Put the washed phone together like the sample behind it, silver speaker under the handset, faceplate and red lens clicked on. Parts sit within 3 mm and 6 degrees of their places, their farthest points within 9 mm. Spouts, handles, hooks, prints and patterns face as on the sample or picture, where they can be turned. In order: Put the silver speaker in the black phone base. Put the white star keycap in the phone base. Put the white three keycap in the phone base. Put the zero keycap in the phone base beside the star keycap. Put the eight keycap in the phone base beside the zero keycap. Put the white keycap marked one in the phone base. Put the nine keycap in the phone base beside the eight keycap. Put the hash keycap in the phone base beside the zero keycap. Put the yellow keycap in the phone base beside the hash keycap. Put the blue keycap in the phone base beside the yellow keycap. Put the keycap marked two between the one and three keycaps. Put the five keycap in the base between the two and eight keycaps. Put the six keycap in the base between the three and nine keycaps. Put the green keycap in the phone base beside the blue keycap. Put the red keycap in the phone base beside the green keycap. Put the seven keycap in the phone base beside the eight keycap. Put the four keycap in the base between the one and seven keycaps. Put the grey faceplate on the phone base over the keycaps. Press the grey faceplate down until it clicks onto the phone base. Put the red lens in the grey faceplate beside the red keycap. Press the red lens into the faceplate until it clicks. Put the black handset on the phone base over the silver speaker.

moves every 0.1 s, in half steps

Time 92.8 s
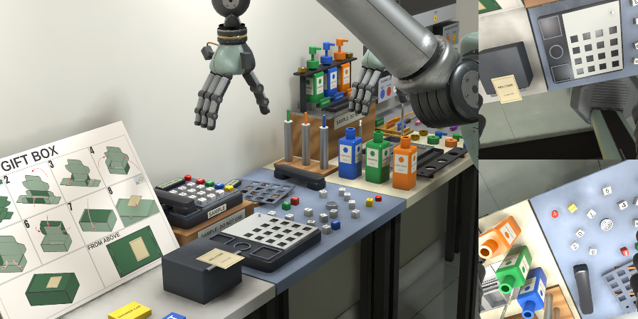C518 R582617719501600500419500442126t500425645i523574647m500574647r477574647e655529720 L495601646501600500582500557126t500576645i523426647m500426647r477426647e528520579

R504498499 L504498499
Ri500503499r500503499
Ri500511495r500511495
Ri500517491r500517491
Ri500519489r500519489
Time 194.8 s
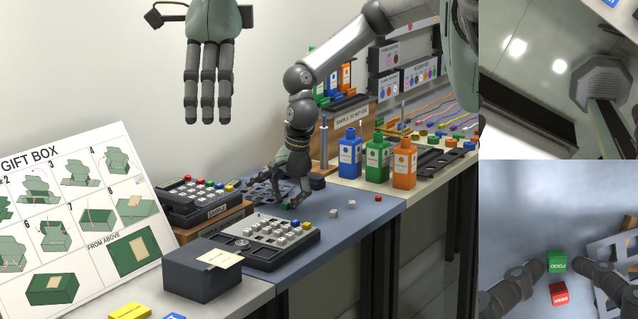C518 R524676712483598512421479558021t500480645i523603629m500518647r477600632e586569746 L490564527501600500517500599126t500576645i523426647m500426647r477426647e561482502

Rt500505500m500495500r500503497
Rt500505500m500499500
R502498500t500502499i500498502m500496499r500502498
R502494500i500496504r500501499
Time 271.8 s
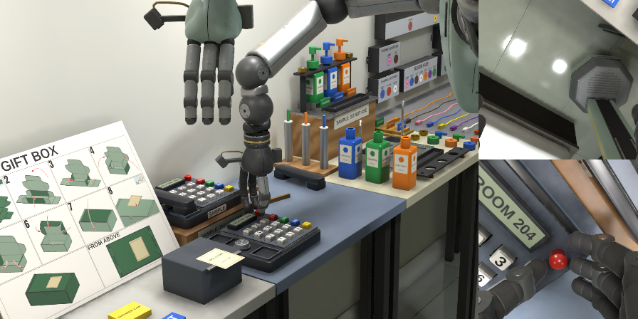C518 R506667683500600500471500596020t500480645i523518647m500518646r477519646e553557726 L490564527501600500517500599126t500576645i523426647m500426647r477426647e561482502

R511462512500508500500
R527446535502522500500t500496500i500504500m500504500r500504500
R547440561502536500500t500493500i500507500m500507500r500507500
R555448582502546501500t500490500i500510500m500510500r500510500
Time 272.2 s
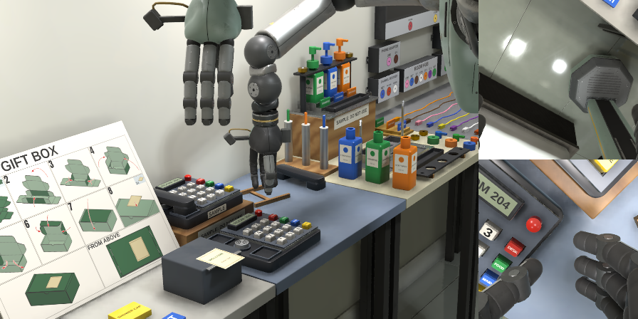C518 R512656692500600501490499600030t500476645i523523647m500523646r477523646e559551734 L490564527501600500517499599126t500576645i523426647m500426647r477426647e561482502

R555468594502550500500t500490500i500510500m500510500r500510500
R550486597504548499500
R547496600504546499500
R543506603504544499500
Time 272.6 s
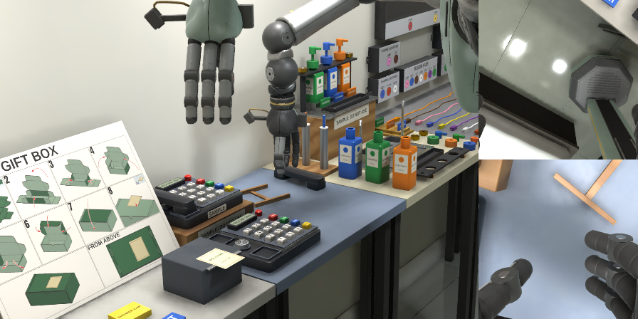C518 R523653714501600503526497596046t500468645i523531647m500531646r477532646e577549746 L490564527501600500517500599126t500576645i523426647m500426647r477426647e561482502

R541512601505542497500
R541518603505542497500
R537522602504542499500e543500516
R535530605504540499500
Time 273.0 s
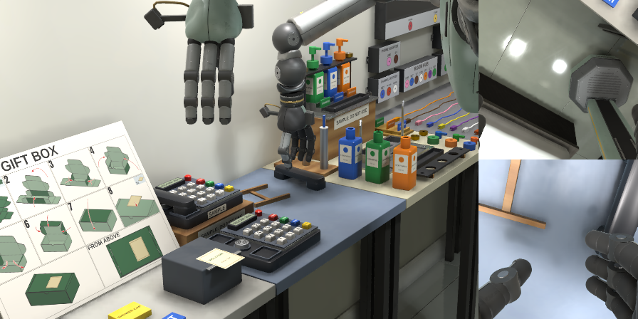C518 R531658737504600506556493583047t500467645i523532647m500532646r477532646e588549751 L490564527501600500517500599126t500576645i523426647m500426647r477426647e561482502

R531534602503538497500
R524540593503534497500
R516542585503528497500
R506534560504518499500
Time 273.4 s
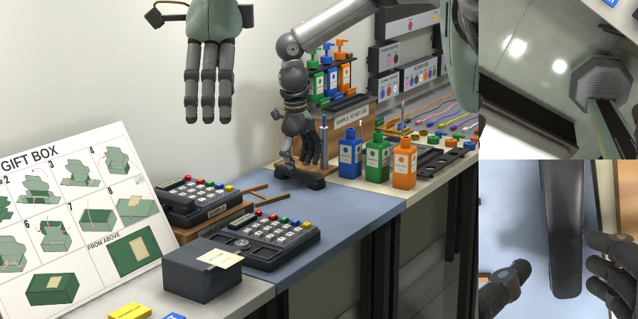C518 R535666755508600506572490569047t500467645i523532647m500532646r477532646e591552752 L490564527501600500517500599126t500576645i523426647m500426647r477426647e561482502

R500522533
R499510513502502500500
hold
hold
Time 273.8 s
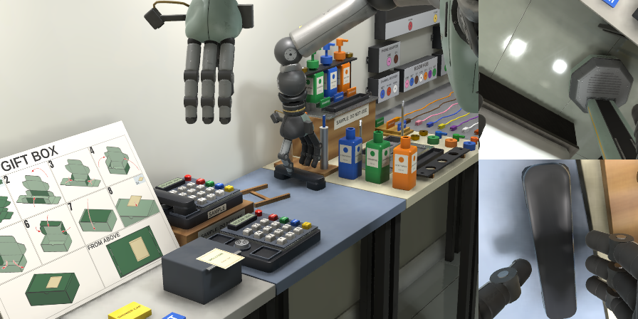C518 R535669760508599507574489566047t500467645i523532647m500532646r477532646e589554751 L490564527501600500517500599126t500576645i523426647m500426647r477426647e561482502

hold
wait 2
R501498498
R501496496
hold
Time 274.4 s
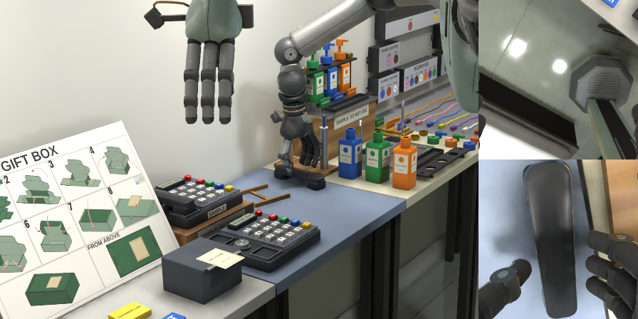C518 R535669759508599507574489566047t500467645i523532647m500532646r477532646e589554751 L490564527501600500517500599126t500576645i523426647m500426647r477426647e561482502

hold
hold
R498512500
R496524501
R498524500
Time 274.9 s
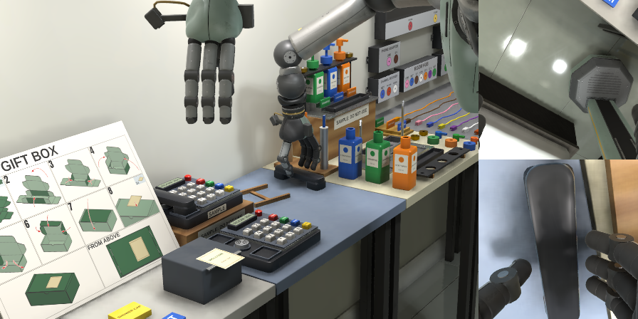C518 R534672760508599507574489566047t500467645i523532647m500532646r477532646e588556750 L490564527501600500517500599126t500576645i523426647m500426647r477426647e561482502

R500516500t500502500i500498500m500499500r500498500
R502510500t500505500i500495500m500495500r500495500
hold
Rt500505500i500495500m500495500r500495500
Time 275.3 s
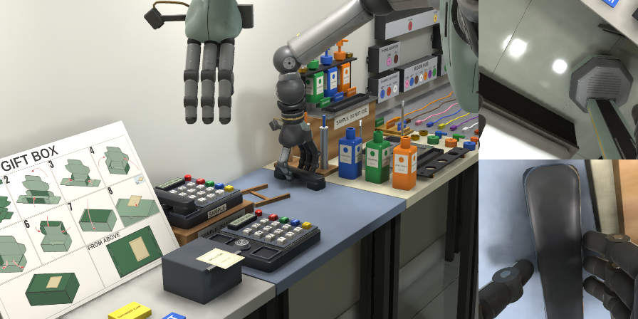C518 R534675760508599507574489566041t500470645i523528647m500529646r477529646e586557749 L490564527501600500517500599126t500576645i523426647m500426647r477426647e561482502

R501498498t500505500i500495500m500495500r500495500
Rt500505500i500495500r500495500
Rt500501500i500495500m500495500r500495500
Rt500504499i500498499m500499500r500499500
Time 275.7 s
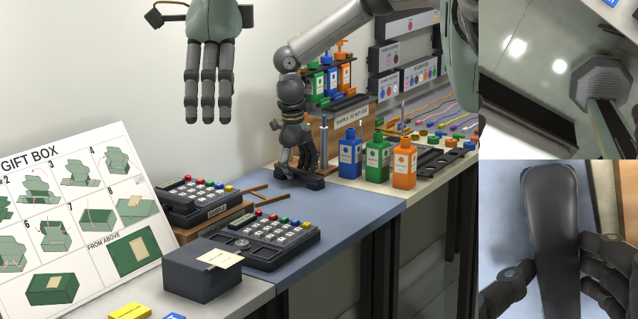C518 R534674760508599507574489566035t500472645i523525647m500525647r477525647e586557749 L490564527501600500517500599126t500576645i523426647m500426647r477426647e561482502

Rt500510497i500496499m500496499r500496499
Rt500517495i500493498m500494498r500494498
R502496500t500517495i500492498m500493498r500493498
R501478496500502500500t500517495i500491498m500492498r500491498
R499458486500508502500m500491498
R487444456500532502500
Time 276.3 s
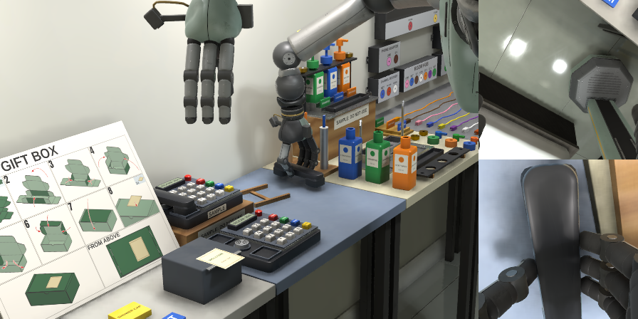C518 R534670759508599507576490564033t500474645i523525647m500525647r477525647e588555750 L490564527501600500517500599126t500576645i523426647m500426647r477426647e561482502

R476442424500556500500
R467452403500570498500e462490487
R464468393498574499500
R467478395500576500500
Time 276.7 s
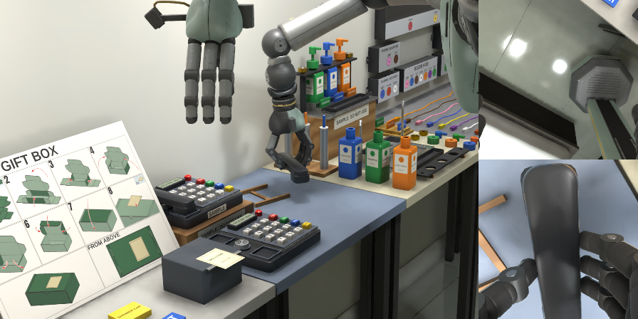C518 R528661742510599503595490528032t500474645i523525647m500525647r477525647e583553748 L490564527501600500517500599126t500576645i523426647m500426647r477426647e561482502

R469484394500578500500
R469488396498576500500
R469490394498578500500
R466492393500578500500
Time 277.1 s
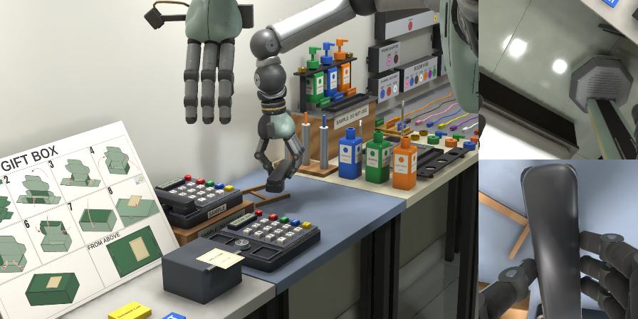C518 R520658716509600496593490464032t500474645i523525647m500525647r477525647e575557744 L490564527501600500517500599126t500576645i523426647m500426647r477426647e561482502

R467494395500578498500e446504466
R467494395498578500500e446502464
R467494395498578500500e452512462
R468498392498580500500e453524458
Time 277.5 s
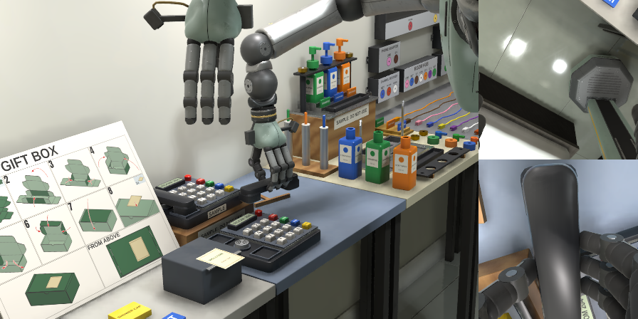C518 R513657696507599492564490424032t500474645i523525647m500525647r477525647e564559736 L490564527501600500517500599126t500576645i523426647m500426647r477426647e561482502

R469500396500578500500
R467500395500578500500
R467500397500576500500e451524442
R469502394498578500500e448510438
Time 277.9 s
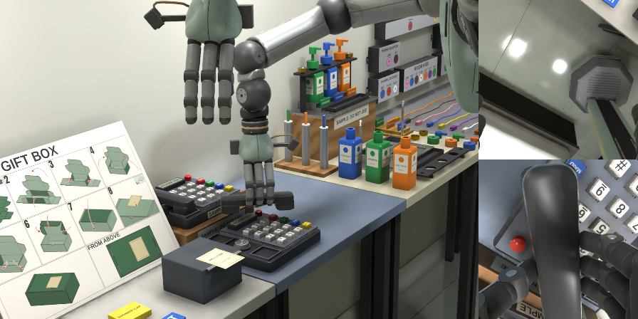C518 R504658670501599490503490401032t500474645i523525647m500525647r477525647e554564725 L490564527501600500517500599126t500576645i523426647m500426647r477426647e561482502

R469506396498576500500e449510432
R470508400500574500500
R474512410500568500500
R483514436500548502500
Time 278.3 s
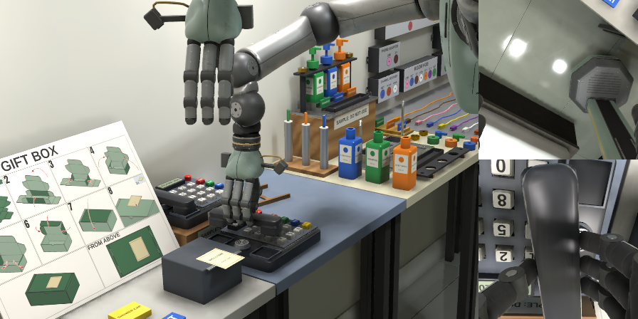C518 R497660648496599491451490413032t500474645i523525647m500525647r477525647e544568710 L490564527501600500517500599126t500576645i523426647m500426647r477426647e561482502

R490514465500528502500
R497508486498514500500
hold
hold
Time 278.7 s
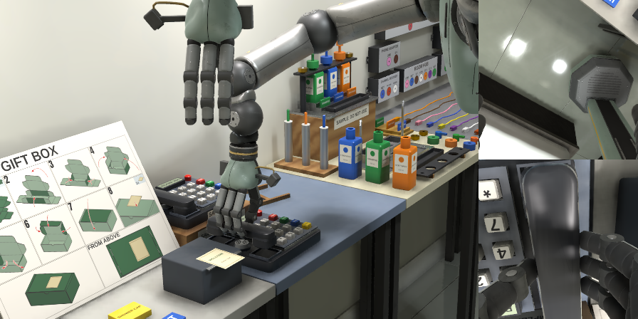C518 R496662643494599491440490421032t500474645i523525647m500525647r477525647e543571705 L490564527501600500517500599126t500576645i523426647m500426647r477426647e561482502

hold
hold
hold
R503498503
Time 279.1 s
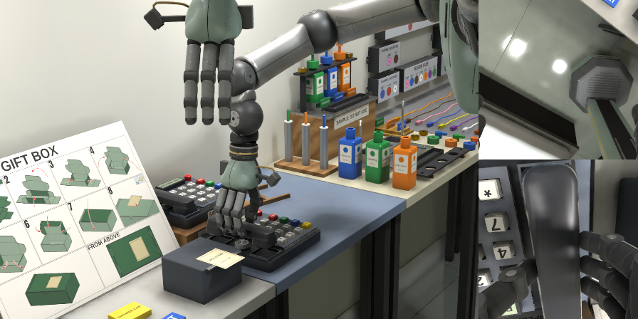C518 R496662643494599491440489421032t500474645i523525647m500525647r477525647e543571705 L490564527501600500517500599126t500576645i523426647m500426647r477426647e561482502

R503498505
hold
hold
hold
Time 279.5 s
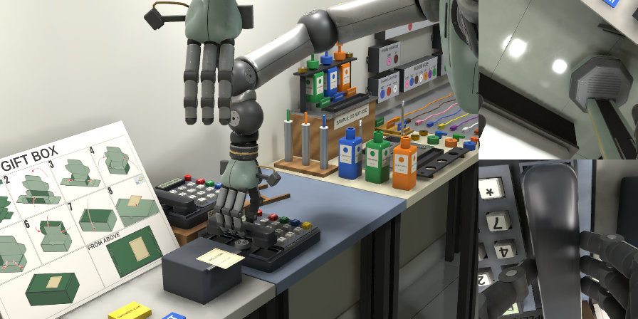C518 R496663644494599491440489421032t500474645i523525647m500525647r477525647e543571706 L490564527501600500517500599126t500576645i523426647m500426647r477426647e561482502

R502508501
R502520501
R502520501
R502512501
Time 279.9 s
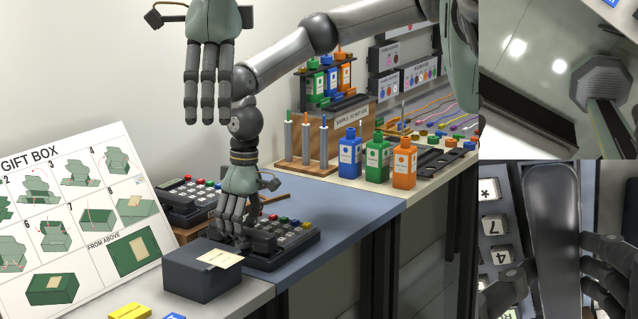C518 R496666644494599491440490421032t500474645i523525647m500525647r477525647e543572705 L490564527501600500517499599126t500576645i523426647m500426647r477426647e561482502

R502508501500500502500
R502506501
R502504501
R502504501
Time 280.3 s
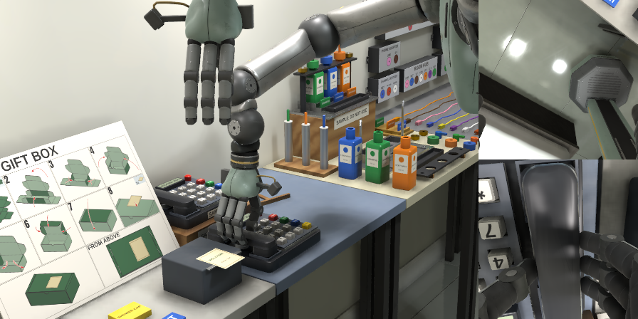C518 R496668643493599492440489421032t500474645i523525647m500525647r477525647e543573705 L490564527501600500517500599126t500576645i523426647m500426647r477426647e561482502

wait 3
Rt500508498i500495499m500496499r500495499
Rt500499500i500499500m500499500r500499500
Ri500501500m500501500r500501500
hold
Rt500500499i500501500m500501500r500501500
R502494501t500499500i500502500m500502500r500502500
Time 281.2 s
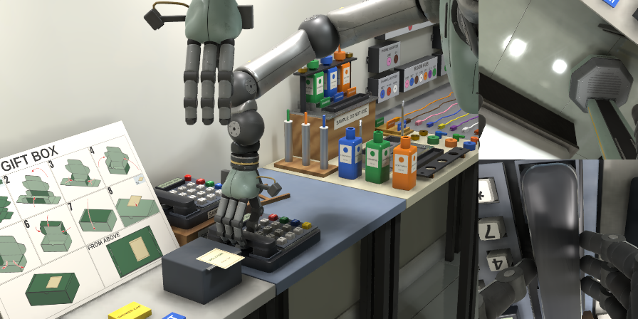C518 R496668643493599492440489421036t500472645i523526647m500526647r477526647e543574704 L490564527501600500517500599126t500576645i523426647m500426647r477426647e561482502

R502480501t500495500i500505500m500505500r500505500
R502458501t500498500i500502500m500502500r500502500e493474504
R504426501t500496500i500504500m500504500r500504500e483438508
R512398497t500494500i500506500m500506500r500506500e478406511
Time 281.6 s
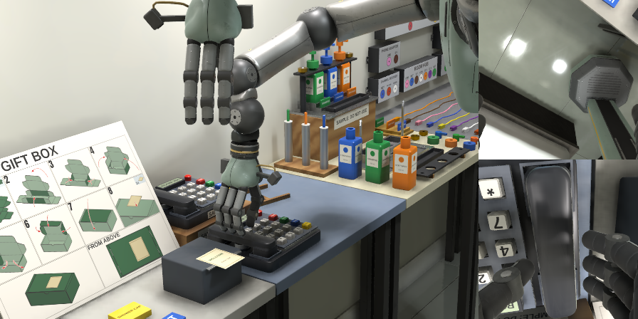C518 R496659643493599492440489421042t500470645i523529647m500529647r477529647e542567706 L490564527501600500517500599126t500576645i523426647m500426647r477426647e561482502

R527390493503500497500t500491500i500509500m500509500r500509500e479390507
R545402489507500494500t500488500i500511500m500511500r500511500e482394494
R566426482508500492500t500490500i500509500m500509500r500509500e484402483
R577454477508500492500e487416472
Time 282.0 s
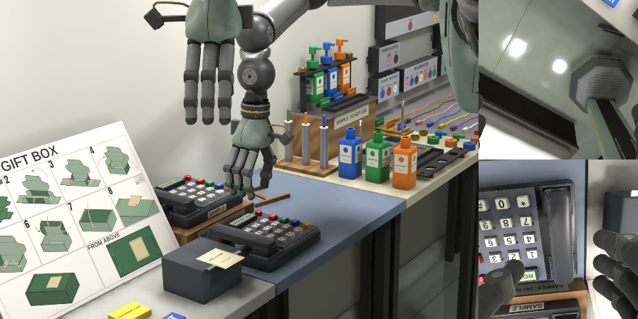C518 R505638641496600496440494420063t500459645i523540647m500540647r477540647e538544706 L490564527501600500517500599126t500576645i523426647m500426647r477426647e561482502

R566478482508500492500t500496500e489440470
R543492490e492464477
R521498495501500498500e496480484
Re498494490
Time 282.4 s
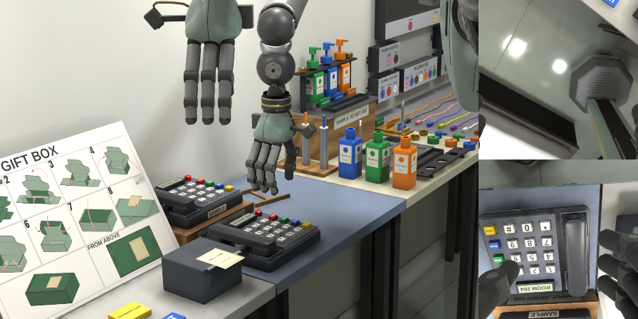C518 R515636638499600500440500420068t500456645i523542647m500542647r477542647e537534702 L490564527501600500517499599126t500576645i523426647m500426647r477426647e561482502

hold
hold
hold
hold
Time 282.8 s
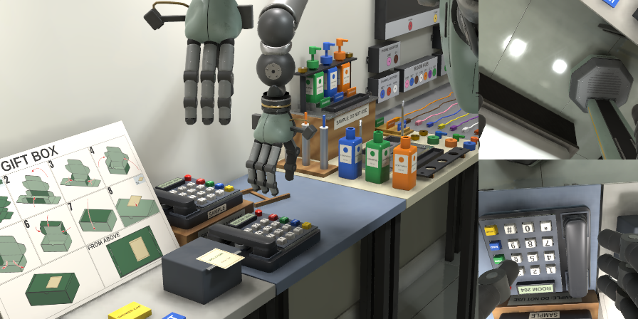C518 R515636638500600500440500420069t500456645i523542647m500542647r477542647e537534701 L490564527501600500517500599126t500576645i523426647m500426647r477426647e561482502

hold
hold
hold
hold
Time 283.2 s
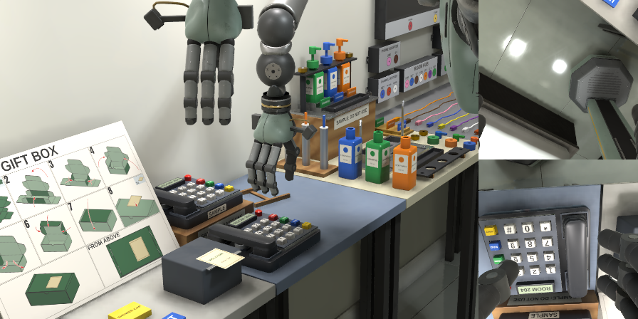C518 R515636638500600500440500420069t500456645i523542647m500542647r477542647e537534701 L490564527501600500517499599126t500576645i523426647m500426647r477426647e561482502

hold
hold
hold
hold
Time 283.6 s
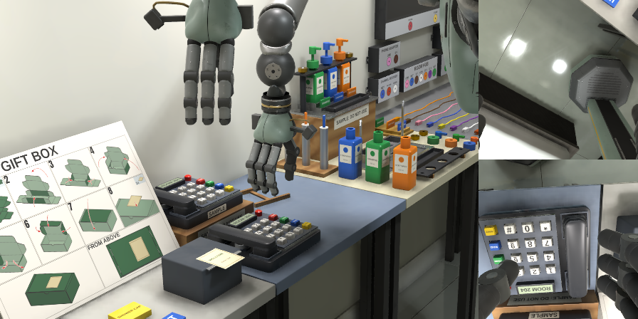C518 R515636638500600500440500420069t500456645i523542647m500542647r477542647e537534701 L490564527501600500517500599126t500576645i523426647m500426647r477426647e561482502

done
